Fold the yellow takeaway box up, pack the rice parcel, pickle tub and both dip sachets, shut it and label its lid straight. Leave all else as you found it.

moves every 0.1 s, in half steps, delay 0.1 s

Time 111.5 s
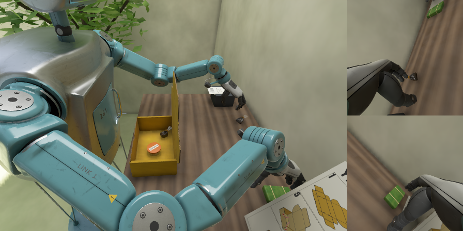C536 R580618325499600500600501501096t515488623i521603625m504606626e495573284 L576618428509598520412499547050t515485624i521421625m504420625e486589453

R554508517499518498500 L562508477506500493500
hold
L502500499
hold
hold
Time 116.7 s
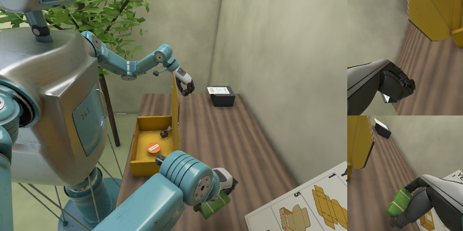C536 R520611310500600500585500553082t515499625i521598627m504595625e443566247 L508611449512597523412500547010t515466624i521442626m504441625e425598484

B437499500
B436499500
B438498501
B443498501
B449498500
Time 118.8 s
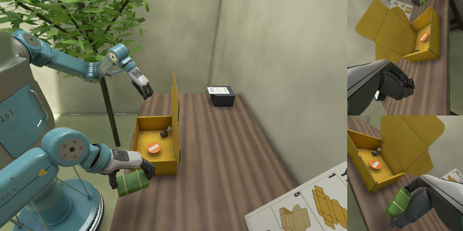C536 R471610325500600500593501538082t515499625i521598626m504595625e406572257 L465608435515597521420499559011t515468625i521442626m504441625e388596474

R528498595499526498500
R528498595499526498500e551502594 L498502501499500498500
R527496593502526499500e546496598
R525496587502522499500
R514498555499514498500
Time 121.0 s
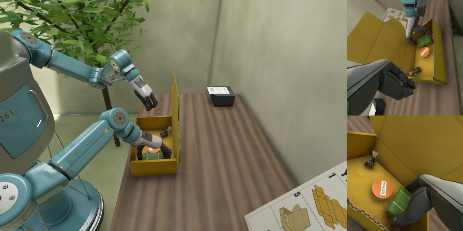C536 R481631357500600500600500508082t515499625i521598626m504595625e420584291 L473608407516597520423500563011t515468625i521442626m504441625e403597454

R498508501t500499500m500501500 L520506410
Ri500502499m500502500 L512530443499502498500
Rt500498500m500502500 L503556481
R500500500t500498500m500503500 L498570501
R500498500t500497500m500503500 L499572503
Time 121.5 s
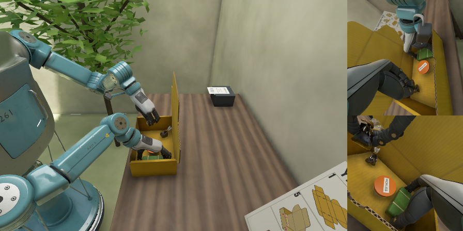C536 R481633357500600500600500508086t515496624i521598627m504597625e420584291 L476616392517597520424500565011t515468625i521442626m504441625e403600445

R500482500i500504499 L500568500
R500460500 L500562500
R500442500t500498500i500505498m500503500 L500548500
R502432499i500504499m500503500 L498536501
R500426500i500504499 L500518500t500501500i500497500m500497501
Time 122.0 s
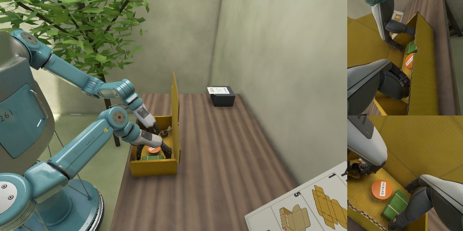C536 R481624357500600500600500508093t515492624i521600626m504600625e421580290 L476632392517597520424500565011t515468625i521442626m504441625e398605445

R498422501502498499500t500498499i501505498m500503500e515462494 Lt500507500i500490500m500490501
R494416500504492488500t500496499i501504499m500505500e509464479 Lt500511500i500486500m501487500
R487410499505486476500 Lt500511499m501489499
R483406496506484472500 Li500493500
R483406496507484469500 Lt500503500m500497500
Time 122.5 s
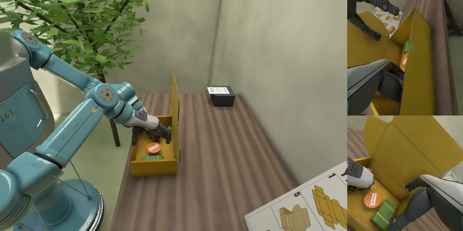C536 R480602357512599503598488515096t515488623i521606624m504606625e423572284 L476634392517597520424500565035t515478625i521428626m504428625e398605445

R484408498507482469500
R485408500507482469500e495472465 L500496500
R494410502507486469500 L500480500
R510412504509490468500 L500460500
R535426512509498468500 L500442500
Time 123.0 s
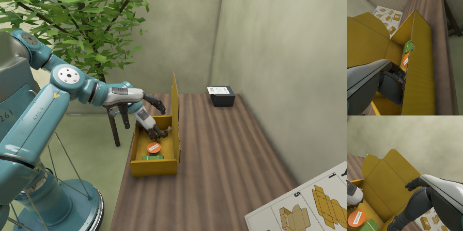C536 R478576357539591513587459527096t515488623i522606624m504606625e422566276 L476631392517597520424500565039t515480625i521427626m504427625e399604445

R557442518507506469500 L500430500
R572456523506512472500 L500424500
R574468522507514475500e517496543 L500426506496496502500t500501500i500498500m500498500
R549484515505510485500 L501448534481484501500t500503500i500497500m500497500
L500476565464470502500
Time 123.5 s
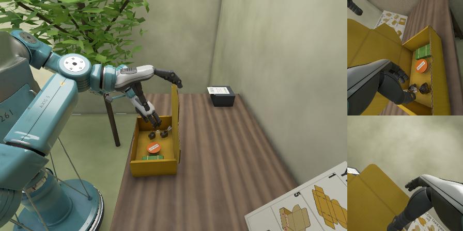C536 R494563362561578514576437518096t515488623i522606624m504607625e425565285 L476613393516597517422502563040t515480625i521426626m504426625e404599447

L498490581455462501500
L497492583452460500500
L497492583452460500500
R500500500 L499492582453462502500
L501490577455462501500
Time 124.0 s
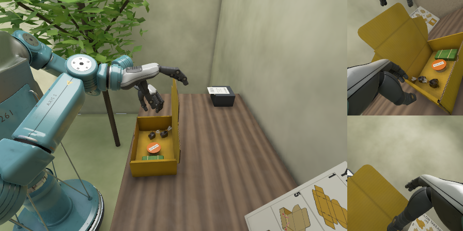C536 R495563362562577514575436517096t515488623i522606624m504606625e425565285 L475609413516597481406521527044t515483625i521424626m504424625e389607457

L507488571455460501500
L515484563454460499500
L522478554452460500500
L530472542453462502500
L537466532455462501500
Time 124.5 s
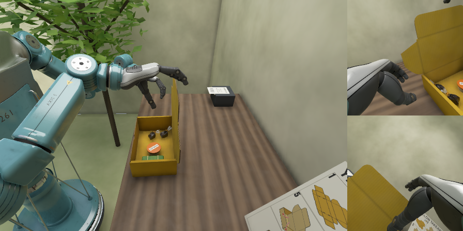C536 R495562362562577514575436517096t515488623i522606624m504606625e425565285 L478605428527583451404523486044t515483625i521424626m504424625e383611457

L545460525454460499500
L549456519454460499500
L552454516455460501500e537490457
L548458513457464500500e531484481
L531474507474478500500e517490500
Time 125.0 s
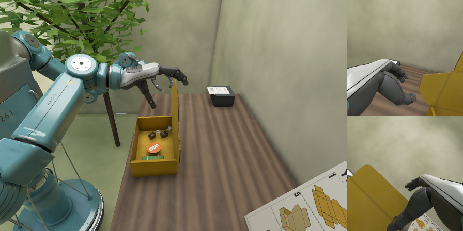C536 R495562362562577514575436517096t515488623i522606624m504607625e425564285 L493592435549555433418505443044t515483625i521424626m504424625e391610446

L510492503491492499500e505498502
hold
L500500500
hold
R506504500
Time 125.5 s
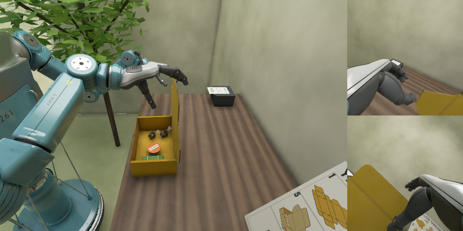C536 R495562362562577514575436517096t515488623i522606624m504607625e425565285 L495589435554550432422500438044t515483625i521424626m504424625e392610446

R533522502
R560542504500500504500
R567552505
R556554505500502504500
R532550504
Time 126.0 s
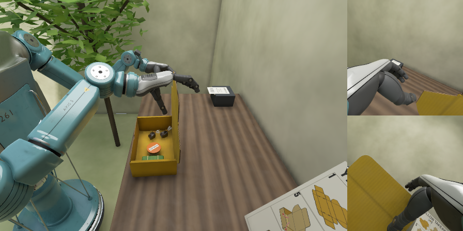C536 R507571363560579514577438517096t515488623i522606624m504607625e426568290 L496589435554550432422500438044t515483625i521424626m504424625e392610446

R512542502499500498500e496516502
R488528498501500493500
R475512497504500488500
R470508499503500486500
R471510499503500481500
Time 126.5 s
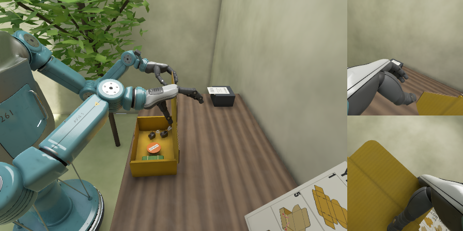C536 R506578363564575514573434516096t515488623i522606624m504607625e424574288 L495589435554550432422500438044t515483625i521424626m504424625e392610447

R474516500505500476500
R476520499507500469500i499500500
R480526499508500467500
R485534500508500467500e469554498
R487546501508500467500e466556501
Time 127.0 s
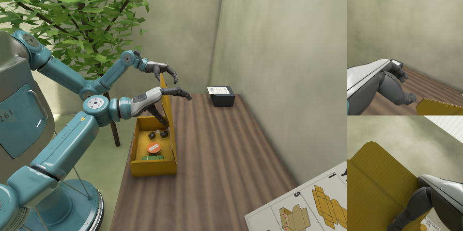C536 R500578363581555518554417511096t515488623i521606624m504607625e417585285 L495589435554550432422500438044t515483625i521424626m504424625e392610447

R489560500507500465500e464560508
R494562500507500465500
R496554502507500469500
R498538501503500481500i501500500
R500510500
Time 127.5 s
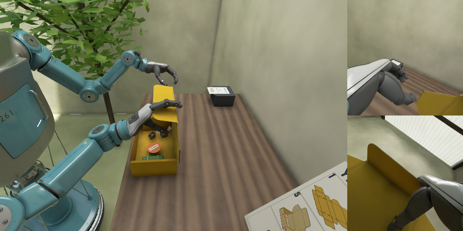C536 R498590364593530520529405506096t515488623i521606624m504607625e410597288 L495589435554550432422500438044t515483625i521424626m504424625e392610446

R501466497500500500500
R498430490500500504500t500503501m500497500
R494422470499496507500t500508501m500491500e511462457
R493436447498494512500t500511501m500487500e504454431
R491468419496490517500t500512501m500487500e486454406
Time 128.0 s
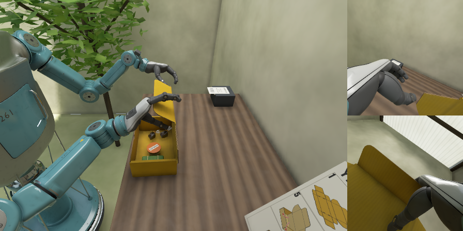C536 R497577359592533522532406508095t515493624i522606624m504601625e412590279 L495589435554550432422500438044t515483625i521424626m504424625e392610446

R492500400495484519500t500512500m500487500e464454390
R502514387493478514500t500512500m500488500
R511514388493474505500t500511500m500488500
R518516402499474503500t500512500m500489500
R522516420505474502500t500504500i499495502m500499500
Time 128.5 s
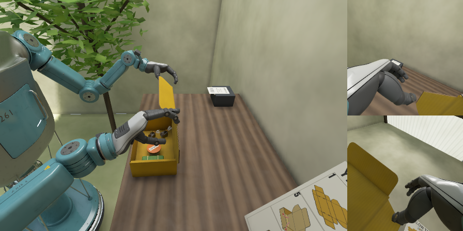C536 R497578333583544535540410519068t515510625i522605624m504581625e399581255 L495589435554550432422500438044t515483625i521424626m504424625e392610447

R523520435513480510500t500502500i500496501m500498500e469528493
R519524456526492526500t500502500i500491501m500498500e491494489
R515516474537504539500i500489500e510458483
R514512486541512544500i500489500
R512514493540514546500t500502500i500490500
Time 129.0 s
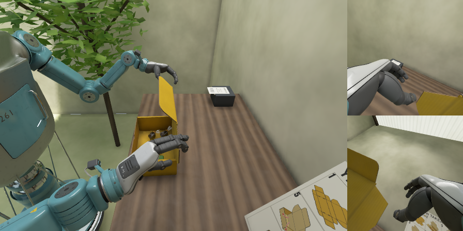C536 R501582321571549551553415507056t515515625i521595626m504577625e396581252 L495589435554550432422500438044t515483625i521424626m504424625e392610447

R509516496538514547500i500489500
R508514499538514545500i500490500
R508514499538514545500t500498500i500495500
R509514501538514545500t501504500i500501500m500498500
R509514501538514545500t501500500i500498500m500500501
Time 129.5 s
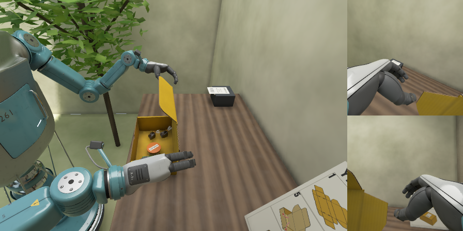C536 R503586320555554564583453470047t515516625i521580626m504576625e402568251 L495589435554550432422500438044t515483625i521424626m504424625e392610446

R508514499538514547500t500501500m500500501
R508514499538516547500t500504499i500494499m500499499e517466506
R506512500533514538500t500499500i500496500m500500499e516472507
R503506501519506520500t500499500i500498500
hold
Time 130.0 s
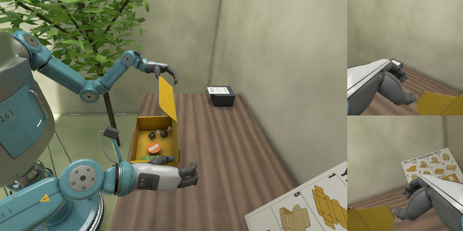C536 R505590320543550575587499451041t515519624i521576625m504575625e405561252 L495589435554550432422500438044t515483625i521424626m504424625e392610446

hold
hold
R495500530 L501500470e499502492
R491500558t500503500i500497500m500498501 L499500440t500495500i500504500m500503500e499502492
R491500564t500505500i500494500m500496501 L502500435t500493500i500506500m500505500e502502488
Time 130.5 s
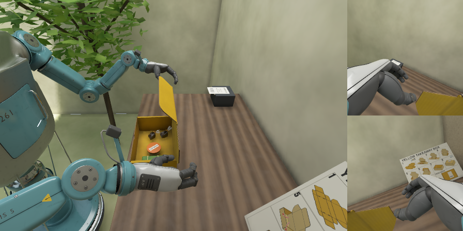C536 R504589325542550576587500451043t515518624i521576626m504576625e407563254 L495589431554550432422500438044t515483625i521424626m504424625e392610445

R494500554m500496500 L503500445i500506500m500505500e503500492
R494500548t500504500i500494500m500494500 L503498449t500494500i500506500m500505500e505498496
R496500543t500504500i500494500m500494500 L502500458t500495500i500506500m500505500e506498493
R498500527t500504500i500494500m500495500 L503500475t500495500i500506500m500505500e503500492
Rt500504500i500494500m500494500 L501500491t500495500i500506500m500505500e501500497
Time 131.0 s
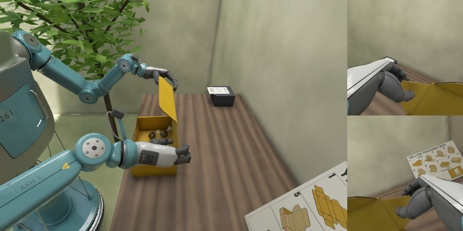C536 R503589337543550576587500451030t515523624i521568626m504569626e411565260 L496589418554550432422500438028t515474625i521432626m504431625e393610444

Rt500505500i500494500m500494500 L499500498t500495500i500506500m500505500
Rt500505500i500494500m500495500 Lt500495500i500506500m500505500
Rt500505500i500494500m500494500 Lt500494500i500507500m500505500
Rt500505500i500494500m500494500 Lt500494500i500507500m500505500
Rt500505500i500494500m500494500 Lt500494500i500507500m500505500
